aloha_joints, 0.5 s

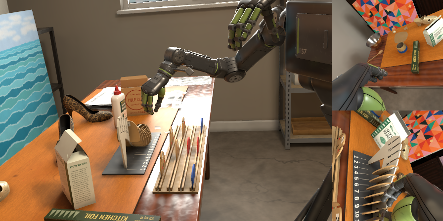R joints 14 47 0 102 47 -72 -16, 501 -407 168, 11 -19 -98, 93 37 3, 12, tips 15 33 125, 23 61 126, 6 60 125, -10 40 66, -22 39 60. L joints 114 50 -76 114 85 -98 63, 444 183 484, 0 0 -100, -100 0 0, 96, tips 15 12 123, 21 -106 124, 4 -106 125, -13 -107 122, -28 -104 102. Torso joints 456. Base. Camera 967 943 625, -34 -89 -31, -92 38 -8
[1.998, 0.866, -1.320, 1.984, 1.475, -1.703, 1.094, 1.00, 0.015, 0.012, 0.123, 0.021, -0.106, 0.124, 0.004, -0.106, 0.125, -0.013, -0.107, 0.122, -0.028, -0.104, 0.102, 0.249, 0.816, 0.008, 1.786, 0.829, -1.264, -0.283, 0.13, 0.015, 0.033, 0.125, 0.023, 0.061, 0.126, 0.006, 0.060, 0.125, -0.010, 0.040, 0.066, -0.022, 0.039, 0.060, 0.456, 0.000, 0.000, 0.000]

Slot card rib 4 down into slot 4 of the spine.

[1.997, 0.866, -1.321, 1.983, 1.474, -1.702, 1.094, 1.00, 0.015, 0.012, 0.123, 0.021, -0.106, 0.124, 0.004, -0.106, 0.125, -0.013, -0.107, 0.122, -0.028, -0.104, 0.102, -0.116, 0.708, 0.231, 2.086, 0.395, -1.383, 0.246, 0.13, 0.015, 0.033, 0.125, 0.023, 0.061, 0.126, 0.006, 0.060, 0.125, -0.010, 0.040, 0.066, -0.021, 0.039, 0.060, 0.456, 0.000, 0.000, 0.000]
